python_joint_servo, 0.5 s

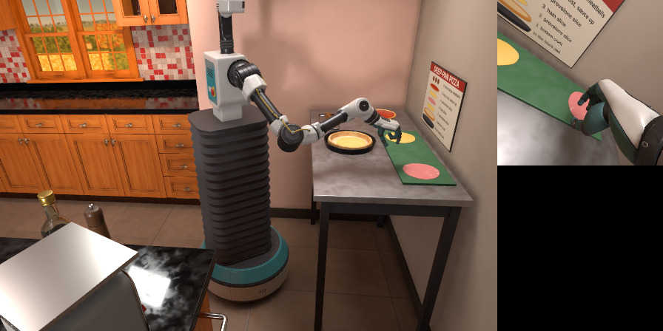R joints 13 48 95 18 -63 40, 520 -550 110, 23 -12 -97, 81 -52 26, 16, tips 15 25 124, 15 69 125, 7 43 74, -10 41 66, -21 39 60. Torso joints 400. Base. Camera -556 -1580 740, 33 83 -46, 92 -39 -5
arm.servo_j([0.224, 0.831, 1.665, 0.309, -1.105, 0.702])
arm.gripper.move(0.016)
arm.move_thumb(0.015, 0.025, 0.124)
arm.move_index(0.015, 0.069, 0.125)
arm.move_middle(0.007, 0.043, 0.074)
arm.move_ring(-0.010, 0.041, 0.066)
arm.move_little(-0.021, 0.039, 0.060)
torso.move(0.400)
base.move(0.000, 0.000, 0.000)

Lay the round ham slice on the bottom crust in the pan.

arm.servo_j([0.429, 0.784, 1.362, 0.247, -1.067, 0.631])
arm.move_thumb(0.015, 0.025, 0.125)
arm.move_middle(0.007, 0.044, 0.073)
arm.move_little(-0.021, 0.039, 0.059)
